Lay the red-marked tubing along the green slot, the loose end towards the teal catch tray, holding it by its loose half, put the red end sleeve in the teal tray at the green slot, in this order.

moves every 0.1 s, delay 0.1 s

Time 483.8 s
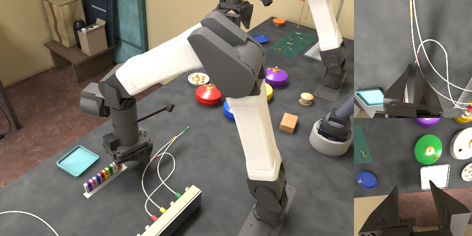C541 R564628520500600498445498417075 L483654388504600491557490418017

hold
hold
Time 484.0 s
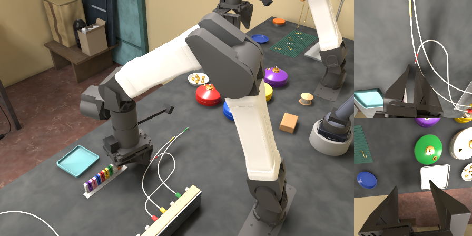C541 R564628520500600498445498417075 L483655387505600491558490419017

hold
hold
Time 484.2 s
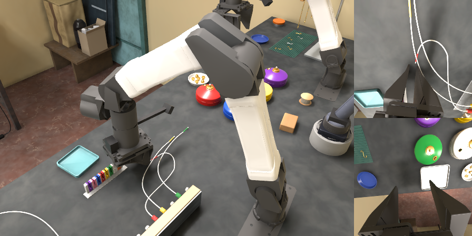C541 R564628520500600498445498417075 L483655387505600491558490419017

hold
L500504500499499504500
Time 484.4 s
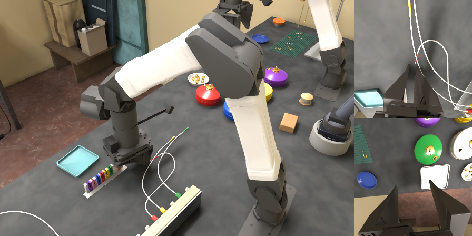C541 R564628520500600498445498417075 L483655387505600491558490419017

L504496506500499506500
L509494509500500507500
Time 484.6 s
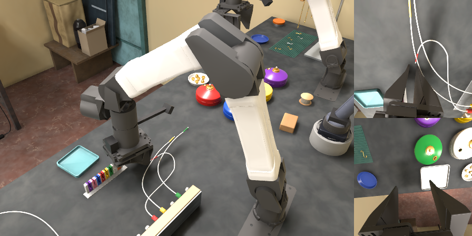C541 R564628520500600498445498417075 L483655387505600491558490419017

L512495510500500507500
L514496512
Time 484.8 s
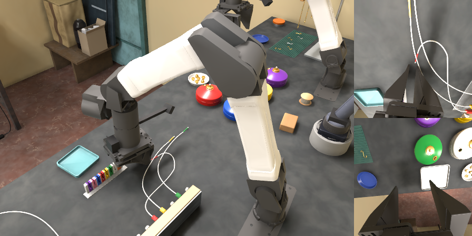C541 R564628520500600498445498417075 L484655388503600492558492419017

L511497511
L508497509
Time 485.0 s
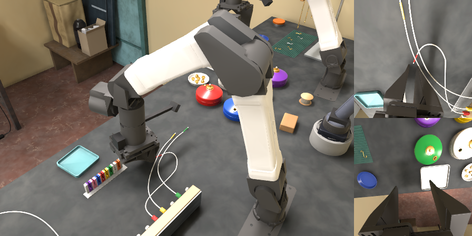C541 R564628520500600498445498417075 L487655390502600492556492418017

L506497508
L503497505
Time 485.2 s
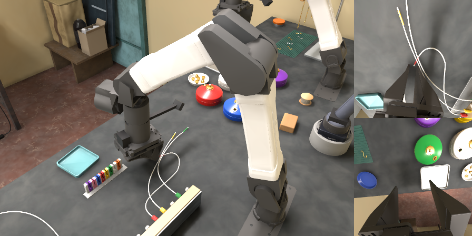C541 R564628520500600498445498417075 L489655391502600492556492418017

hold
hold
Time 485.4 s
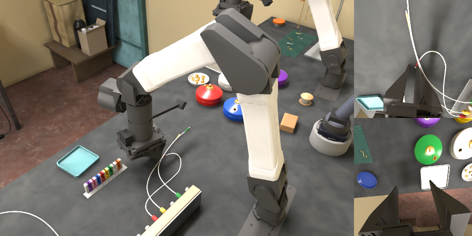C541 R564628520500600498445498417075 L490655392501600492557493418017

hold
hold
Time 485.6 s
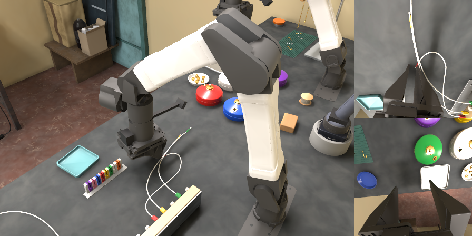C541 R564628520500600498445498417075 L491655392501600492557493418017

hold
hold
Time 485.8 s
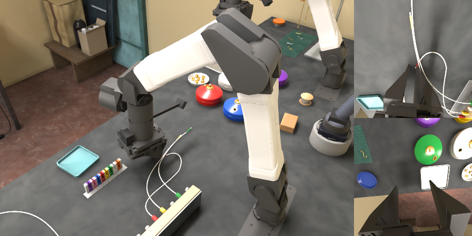C541 R564628520500600498445498417075 L491655392501600492557493418017

L501498500500506504500
L505499500500513504500
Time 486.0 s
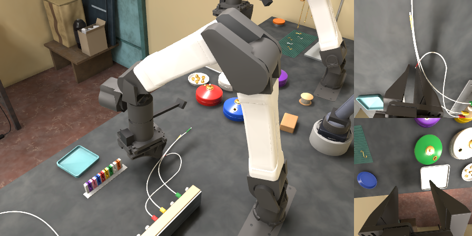C541 R564628520500600498445498417075 L491655392501600492557493418017

L510499501500519503500
L514499502500522502500
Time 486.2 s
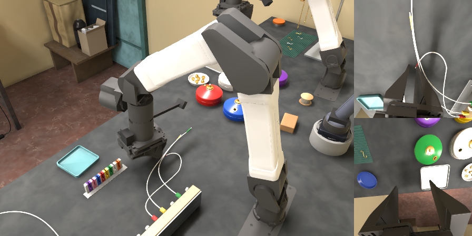C541 R564628520500600498445498417075 L491655392500600492556493417017

L515500502500521501500
L515500502501519501500
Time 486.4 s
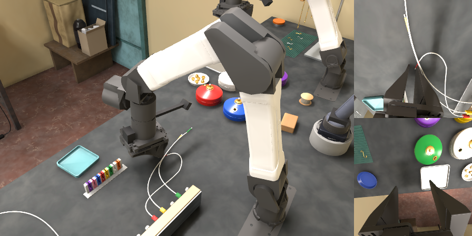C541 R564628520500600498445498417075 L492655393499600493549494413017

L512500501
hold
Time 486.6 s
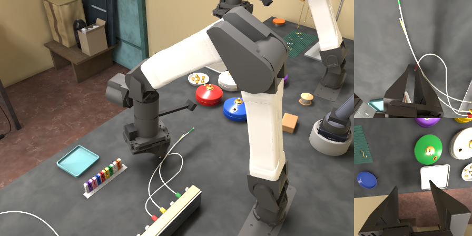C541 R564628520500600498445498417075 L494655394498600493541494409017

hold
hold
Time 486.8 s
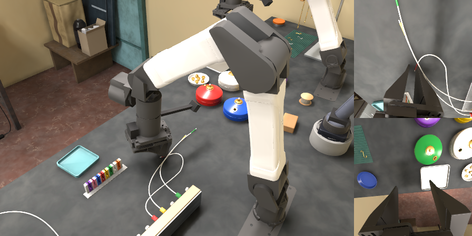C541 R564628520500600498445498417075 L495655394497600494537495407017

L506500499500504500500
hold
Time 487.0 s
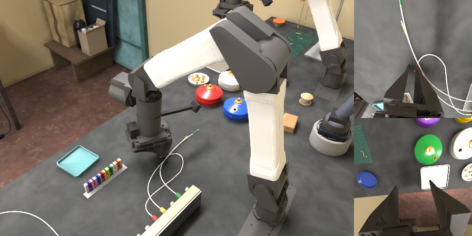C541 R564628520500600498445498417075 L495655394497600494536495407017

hold
hold
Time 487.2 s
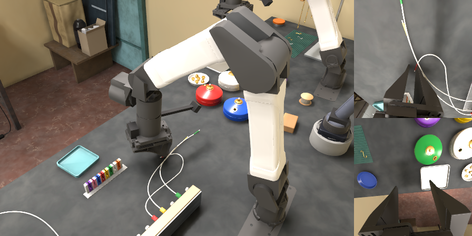C541 R564628520500600498445498417075 L495655394497600494536495407017

hold
hold
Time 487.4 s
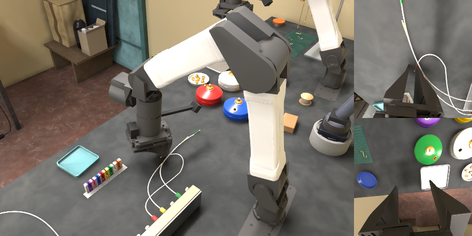C541 R564628520500600498445498417075 L495655394497600494535495407017

hold
hold
